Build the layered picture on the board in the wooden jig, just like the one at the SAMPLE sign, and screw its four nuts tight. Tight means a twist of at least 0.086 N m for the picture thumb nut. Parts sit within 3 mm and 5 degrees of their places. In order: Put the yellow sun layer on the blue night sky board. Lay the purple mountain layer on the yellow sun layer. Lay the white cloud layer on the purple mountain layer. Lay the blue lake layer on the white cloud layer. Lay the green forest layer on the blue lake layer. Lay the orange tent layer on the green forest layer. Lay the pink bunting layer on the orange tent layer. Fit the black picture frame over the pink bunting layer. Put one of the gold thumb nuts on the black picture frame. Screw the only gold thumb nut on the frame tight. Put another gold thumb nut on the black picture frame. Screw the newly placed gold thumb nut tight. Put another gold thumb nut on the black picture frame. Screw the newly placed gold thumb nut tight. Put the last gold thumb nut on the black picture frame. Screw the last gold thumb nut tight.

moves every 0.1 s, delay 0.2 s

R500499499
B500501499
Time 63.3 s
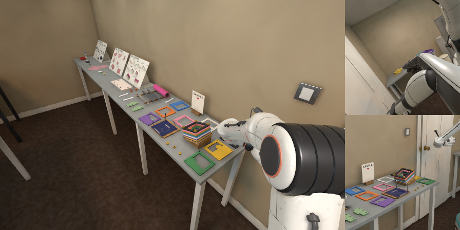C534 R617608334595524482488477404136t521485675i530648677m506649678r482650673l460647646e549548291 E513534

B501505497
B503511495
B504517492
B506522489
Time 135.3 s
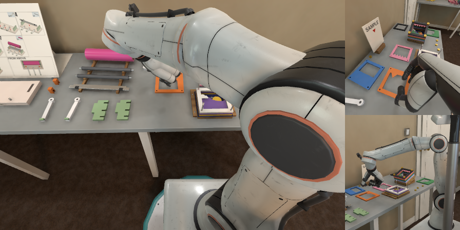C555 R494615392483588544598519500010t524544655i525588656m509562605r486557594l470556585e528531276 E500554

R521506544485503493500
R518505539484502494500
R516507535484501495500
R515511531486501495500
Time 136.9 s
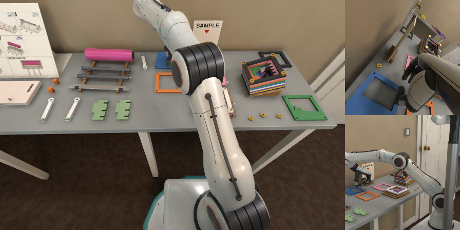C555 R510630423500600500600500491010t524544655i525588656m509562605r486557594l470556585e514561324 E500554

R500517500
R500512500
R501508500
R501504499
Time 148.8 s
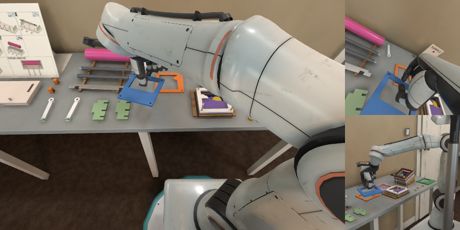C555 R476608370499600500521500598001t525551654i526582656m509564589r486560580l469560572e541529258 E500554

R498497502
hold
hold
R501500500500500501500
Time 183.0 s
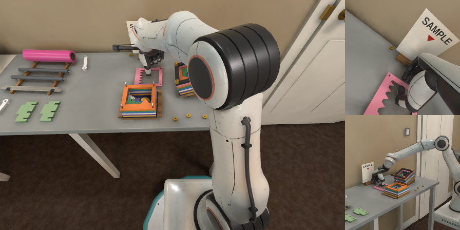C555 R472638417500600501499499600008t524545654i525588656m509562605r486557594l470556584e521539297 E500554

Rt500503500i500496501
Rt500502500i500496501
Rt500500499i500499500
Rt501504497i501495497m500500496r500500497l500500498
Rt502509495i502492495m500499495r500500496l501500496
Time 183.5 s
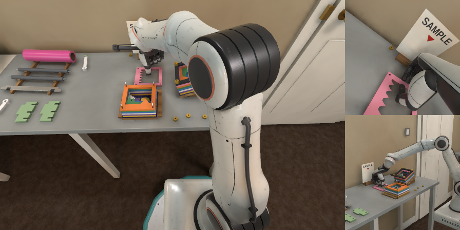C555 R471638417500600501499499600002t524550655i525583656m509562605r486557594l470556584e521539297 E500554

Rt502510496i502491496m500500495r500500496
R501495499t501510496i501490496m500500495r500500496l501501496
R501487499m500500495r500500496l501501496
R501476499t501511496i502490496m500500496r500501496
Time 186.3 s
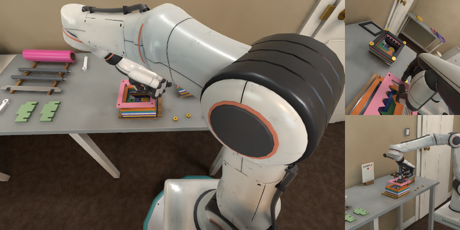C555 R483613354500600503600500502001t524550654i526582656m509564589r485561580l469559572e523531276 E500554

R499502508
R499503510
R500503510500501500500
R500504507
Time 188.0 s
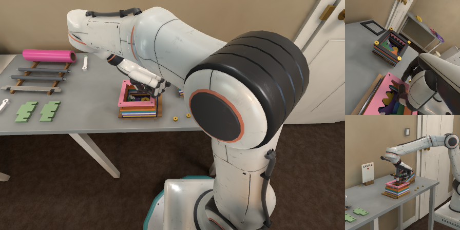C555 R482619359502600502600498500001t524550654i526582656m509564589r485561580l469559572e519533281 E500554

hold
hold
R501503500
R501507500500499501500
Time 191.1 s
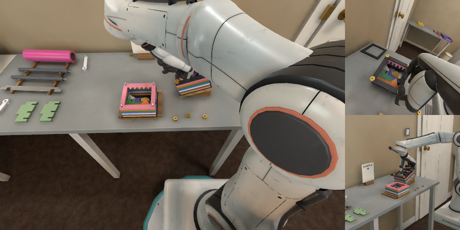C555 R514604378503595531600496501009t524545654i525589657m509562605r486557594l470555585e534529267 E500554

R545492524513500499500
R545493524513501499500
R547493524513501498500
R545494524513501498500
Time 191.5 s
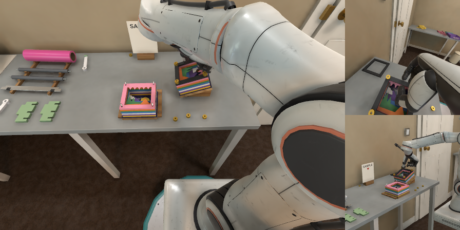C555 R532601389504589546600495501009t524545654i525589657m509562605r486557594l470555585e538529262 E500554

R542500525512501498500
R539507526509501498500
R530512523506501498500
R520513517504501497500
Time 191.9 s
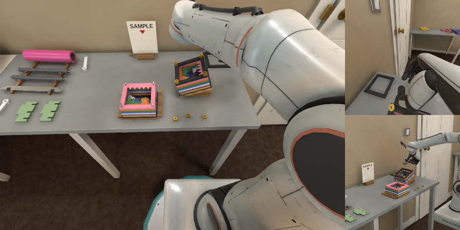C555 R551599401505580560600493500009t524545654i525589657m509562605r486557594l470555585e538529262 E500554

R515513514501501498500
R513514514499501499500
R517518520493501499500
R521521526486500499500
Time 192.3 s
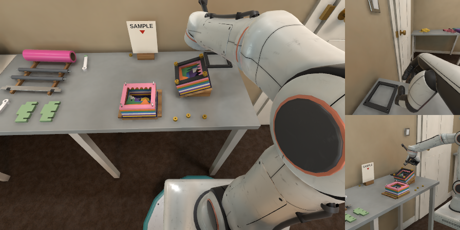C555 R561606410508578562600491499009t524545654i525589657m509562605r486557594l470555585e537529270 E500554

R522520526480500501500
R520517524478500502500
R517515522477500503500
R515515520477500503500
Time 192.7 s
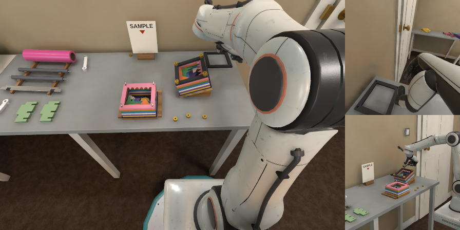C555 R569615420506592538600493501009t524545654i525589657m509562605r486557594l470555585e537534291 E500554

R515519519478500503500
R513525516481500504500
R508524510488500502500
R504519504495500501500
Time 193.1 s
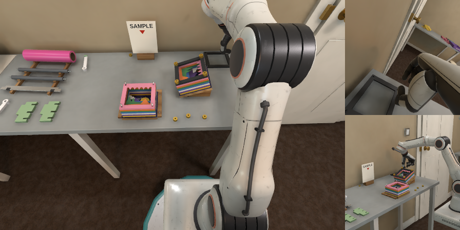C555 R575623426501600508600499502009t524545654i525589657m509562605r486557594l470555585e540548315 E500554

R501509500
R501502499
hold
hold
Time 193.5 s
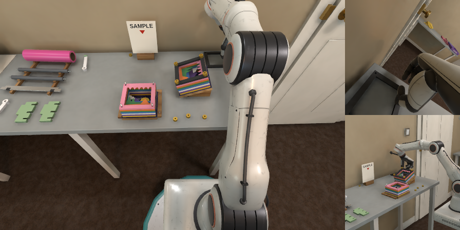C555 R576630427499600499600501502009t524545654i525589657m509562605r486557594l470555585e540551319 E500554

R499506501500500499500
R498512503
R498515502
R500514500
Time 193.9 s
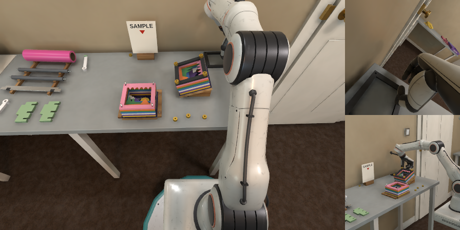C555 R576633428500600500600500502009t524545654i525589657m509562605r486557594l470555585e540552320 E500554

R500512499
R500508499
R500503499
hold
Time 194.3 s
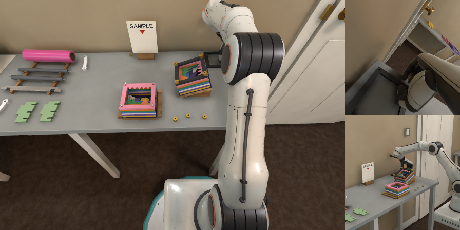C555 R576638428500600500600500502009t524545654i525588656m509562605r486557594l470555585e540553321 E500554

Ri499501501
hold
Rt501502500i500499501
R500502499500500500500t500505500i500496501
hold
Ri500496501
Rt500502500i500496501
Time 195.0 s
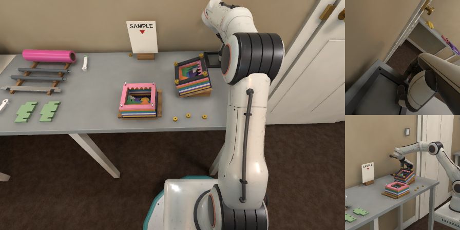C555 R576638429501600500600499502003t524549654i525585656m509562605r486557594l470555585e540553321 E500554

Rt500498500i500499501
Rt501502499i501498499m500500499r500500499l500500499
Rt501507497i501494497m500499495r500500496l501500496
R499501499t501511495i501491495
R499495499t501509496m500500495r500500496l501501496
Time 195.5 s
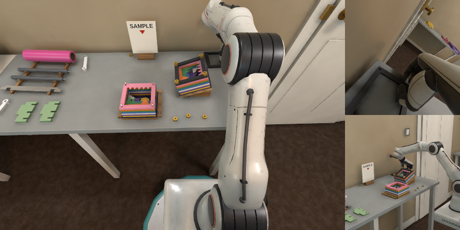C555 R576638428501600500600499502001t525550654i526583655m509562603r486557592l470555583e540553321 E500554

R499487499t502510496i502490496m500500495r500500496l501501496
R499474498t501510496r500500496
R497465496t501511495m500500496r500501496l500501497
R487459491500503500500t501512495i502490496m500500496r500501496l500501497
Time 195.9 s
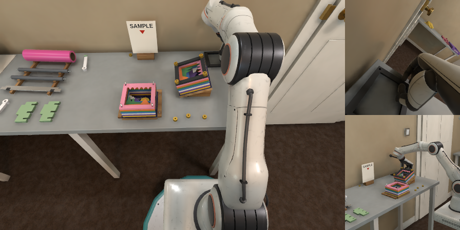C555 R575633428501600500600499502000t525550654i526582655m509561597r486557586l470556578e540552320 E500554

R476455486500505500500
R470455483500505500500m500501496r499501497l500501497
R468457480500504500500
R466464476i501489495m500501497r499502498l500501498
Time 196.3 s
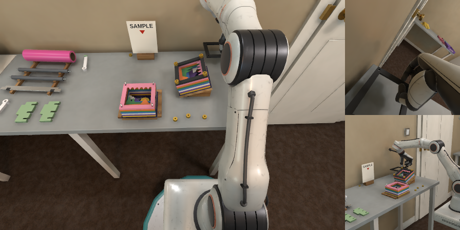C555 R568616424501600501600499497000t525551654i527582656m509561593r486558583l470557575e536548315 E500554

R463469472499498501500m500502498r500502498l500501498
R461478467499493501500
R460486462499490500500r500502499
R461494460499487500500
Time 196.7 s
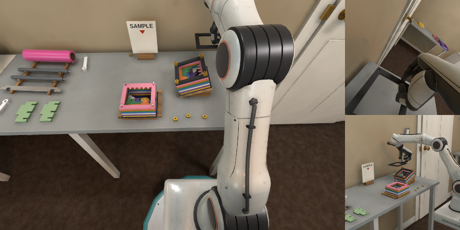C555 R550600411501600502600499499001t525551655i526582656m509564589r486560580l469559572e532540303 E500554

R461498459499486501500
R461500459499488501500
R461502460500491501500
R460503459499493501500
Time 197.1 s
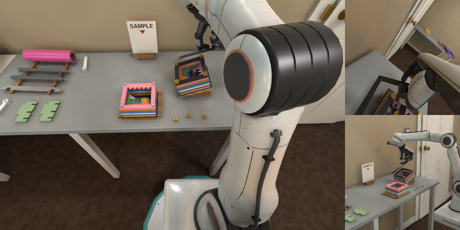C555 R533599394501600502598499519001t526550655i526582656m509564589r486561579l469559572e532532283 E500554

R460504459499496501500
R461506460499500501500
R461507460499504502500
R461508461499506502500
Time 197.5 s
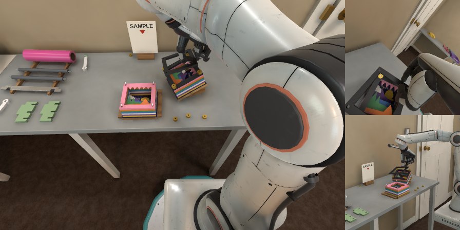C555 R515601376501600504597498525001t525550656i526581656m509564589r486561579l469559572e533530271 E500554

R461508461498508501500
R461508462498509501500
R461509463499509501500
R463510464499509501500
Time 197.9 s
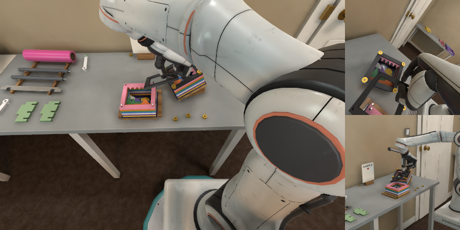C555 R500604361501600504599498515001t525550656i526581656m509564589r486561579l469559572e531529269 E500554

R467511467498508502500
R479514479498505502500
R490516490
R498510497499501501500
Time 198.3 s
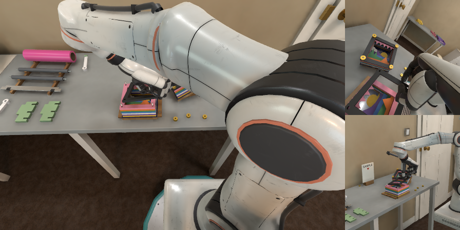C555 R484610346501600505600499503001t525550655i526581656m509564589r486561579l469559572e527530271 E500554

R500503499499501501500
hold
hold
hold
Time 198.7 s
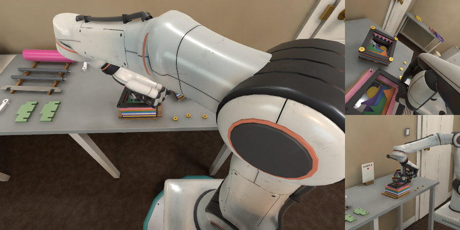C555 R483613345501600504600499502001t525551655i526582657m509564589r486561579l469559572e526530271 E500554

hold
R501500502501499501500
R501500503503498502500
R501499503505498502500
R501498503505498502500
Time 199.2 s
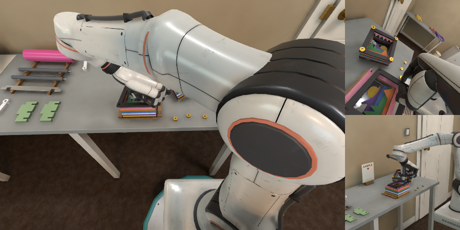C555 R483613346500600505600500503001t525551655i526582657m509564589r486561579l469559572e527530270 E500554

R501499504505498503500
R501499504505498503500
R501499503505497502500
R500499504504497502500
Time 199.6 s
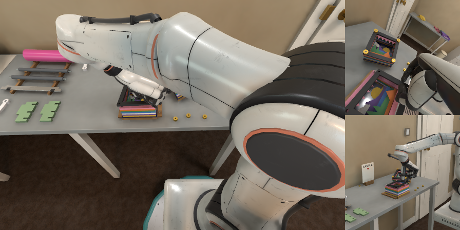C555 R482613348495599513600504506001t525551655i526582657m509564589r486561579l469559572e530529268 E500554

R500501505504498502500
R500503505504498502500
hold
hold
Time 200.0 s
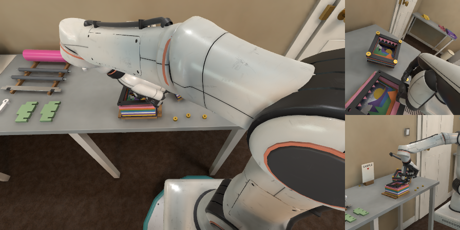C555 R482613349493598518599506510001t524551655i525583657m509564589r486561579l469559572e533529265 E500554

hold
hold
R501500501501500501500
R501500501502500501500
R501499501503500500500
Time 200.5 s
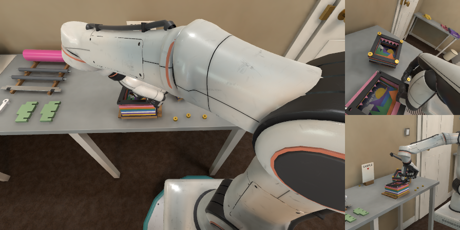C555 R482614350492598519599506510001t524551655i525583657m509564589r486561579l469559572e533529265 E500554

R500499501503500500500
R500500501503500500500
hold
R501500501502500500500
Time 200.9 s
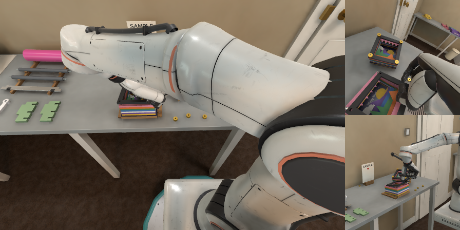C555 R482614350491597524599506511001t524551655i525583657m509564589r486561579l469559572e534529264 E500554

R501500501503500500500
R501500501503499500500
R501499502503499500500
R501500502503500500500
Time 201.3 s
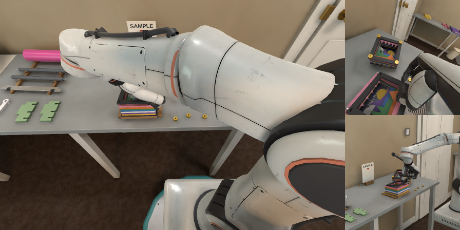C555 R482614350491596527599506511001t524551655i525583657m509564589r486561579l469559572e535529263 E500554

hold
R500500501502500500500
R500499501503500500500
R501500501503500500500
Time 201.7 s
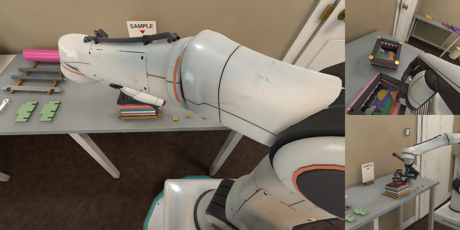C555 R482614350492595531599505511001t524551655i525583657m509564589r486561579l469559572e536529263 E500554

R501500501503499500500
Rt501510495i503488493
R501500501502500500500
R500499501503500501500
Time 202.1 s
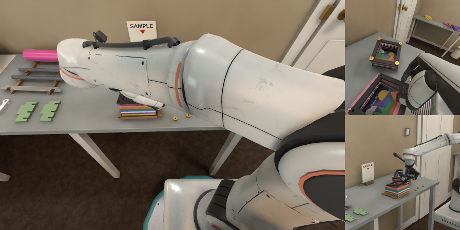C555 R482614351491593535599505512001t524551655i526583657m509564589r486561579l469559572e537529262 E500554

R500499501503500501500
R501500501502500500500
R501500501502500500500
hold
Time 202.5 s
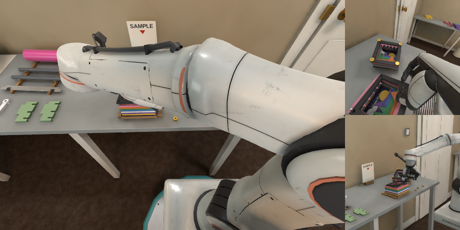C555 R482614351491592539599505512001t525551655i527583657m509564589r486561579l469559572e538529261 E500554

hold
R501500501501500500500
R501500501503500500500
R501500501503499499500
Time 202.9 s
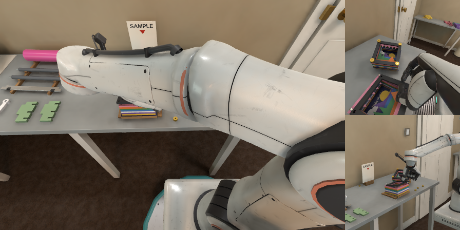C555 R482614351491591540599505512001t525551655i527583657m509564589r486561579l469559572e538529261 E500554

R500499501502499499500
R500500501502500500500
R501500501503500500500
R501500501503499500500
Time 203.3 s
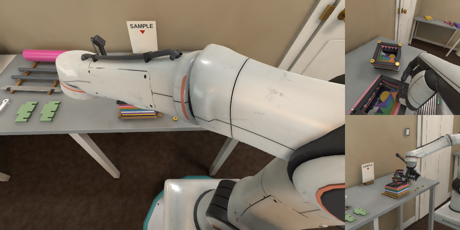C555 R482614351491590544599504512001t525551655i527582657m509564589r486561579l469559572e538529261 E500554

R501500501502500500500
R501500502502500500500
R501500502503500500500
R501500501503499500500
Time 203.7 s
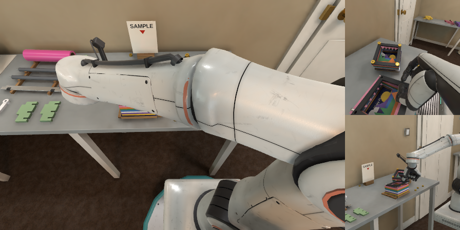C555 R482614351491588547599504512001t525551655i527582656m509564589r486561579l469559572e539529260 E500554

R501501501502499500500
R501500501502500500500
R501500501503500500500
R501500501503500500500
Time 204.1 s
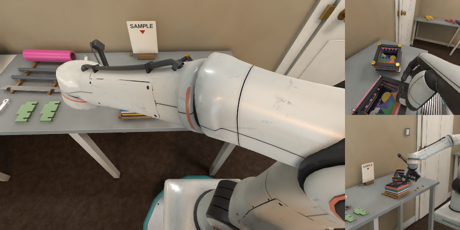C555 R482614351490586550599504513001t525551655i527582656m509564589r486561579l469559572e540529260 E500554

R501500502503500499500
hold
R501500501502499500500
R501500501503499500500
